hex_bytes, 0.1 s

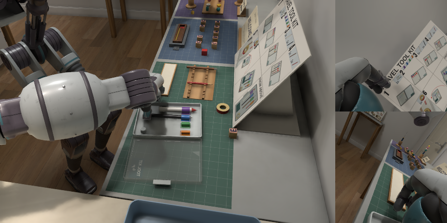R -67 631 746, 5 97 23, 27 -23 94, 28, tips 24 25 133, 25 92 135, 9 54 93. L 214 275 1074, 0 100 0, -78 0 62, 119, tips 21 14 152, 30 -130 154, 6 -130 154. Camera 643, -2 66 75, 100 3 0

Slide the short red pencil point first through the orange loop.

7CD7FB800800800800C3F8008008008008008008008008008007FF800800800800000800800800800800800800800800
